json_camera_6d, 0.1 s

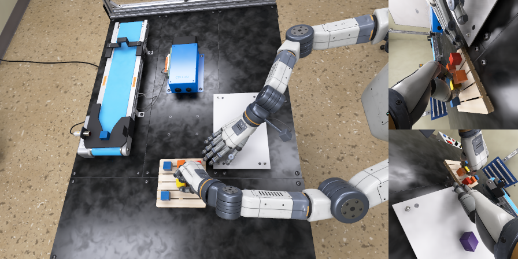R 135 63 793, 7 44 90, -87 46 -16, 30, tips 56 104 75, 27 145 95, 4 153 102, -17 145 98, -40 123 85. L -38 163 731, -57 45 69, 18 89 -43, 10, tips 15 -29 124, 15 -64 125, 6 -45 63, -10 -42 56, -22 -42 51. Camera 753, -13 -42 -90
{"right": {"position": [0.135, 0.063, 0.793], "rotation": [0.481, 0.772, -0.416, -0.874, 0.460, -0.159], "gripper": 0.030, "thumb": [0.056, 0.104, 0.075], "index": [0.027, 0.145, 0.095], "middle": [0.004, 0.153, 0.102], "ring": [-0.017, 0.145, 0.098], "little": [-0.040, 0.123, 0.085]}, "left": {"position": [-0.038, 0.163, 0.731], "rotation": [0.801, 0.122, 0.586, 0.179, 0.885, -0.429], "gripper": 0.010, "thumb": [0.015, -0.029, 0.124], "index": [0.015, -0.064, 0.125], "middle": [0.006, -0.045, 0.063], "ring": [-0.010, -0.042, 0.056], "little": [-0.022, -0.042, 0.051]}}

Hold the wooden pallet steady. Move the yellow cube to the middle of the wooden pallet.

{"right": {"position": [0.137, 0.064, 0.797], "rotation": [0.479, 0.772, -0.418, -0.873, 0.468, -0.138], "gripper": 0.015, "thumb": [0.055, 0.103, 0.075], "index": [0.027, 0.143, 0.096], "middle": [0.004, 0.145, 0.110], "ring": [-0.017, 0.145, 0.098], "little": [-0.040, 0.123, 0.085]}, "left": {"position": [-0.038, 0.164, 0.732], "rotation": [0.802, 0.121, 0.585, 0.179, 0.885, -0.429], "gripper": 0.011, "thumb": [0.015, -0.027, 0.124], "index": [0.016, -0.066, 0.126], "middle": [0.006, -0.045, 0.063], "ring": [-0.009, -0.042, 0.056], "little": [-0.022, -0.041, 0.051]}}
